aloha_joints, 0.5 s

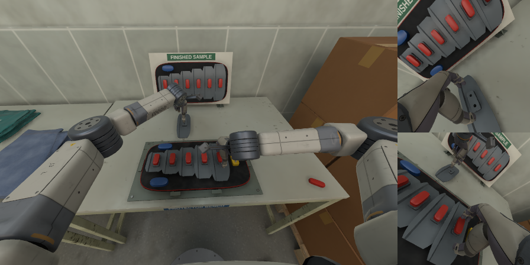R joints 85 46 -95 134 44 -86 92, 452 -124 82, 0 0 -100, 100 -1 0, 63, tips 15 8 124, 24 86 126, 6 85 125, -10 41 61, -22 39 56. L joints 81 8 -83 51 53 -62 48, 760 36 71, 0 0 -100, -100 2 0, 72, tips 15 -3 125, 24 -90 125, 6 -90 125, -10 -40 66, -22 -40 59. Torso joints 623. Base. Head -4 44. Camera 132 -6 538, 72 -5 -69, -7 -100 0
[1.417, 0.143, -1.443, 0.889, 0.925, -1.084, 0.838, 0.75, 0.015, -0.003, 0.125, 0.024, -0.090, 0.125, 0.006, -0.090, 0.125, -0.010, -0.040, 0.066, -0.022, -0.040, 0.059, 1.485, 0.806, -1.660, 2.345, 0.771, -1.509, 1.605, 0.65, 0.015, 0.008, 0.124, 0.024, 0.086, 0.126, 0.006, 0.085, 0.125, -0.010, 0.041, 0.061, -0.022, 0.039, 0.056, 0.623, 0.000, 0.000, 0.000, -0.070, 0.768]

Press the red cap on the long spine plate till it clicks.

[1.416, 0.136, -1.442, 0.873, 0.928, -1.080, 0.830, 0.76, 0.015, -0.002, 0.125, 0.023, -0.090, 0.125, 0.006, -0.091, 0.125, -0.010, -0.040, 0.065, -0.022, -0.040, 0.059, 1.426, 0.804, -1.692, 2.369, 0.691, -1.515, 1.642, 0.65, 0.015, 0.007, 0.124, 0.024, 0.086, 0.126, 0.006, 0.086, 0.125, -0.010, 0.041, 0.065, -0.021, 0.039, 0.059, 0.623, 0.000, 0.000, 0.000, -0.068, 0.768]
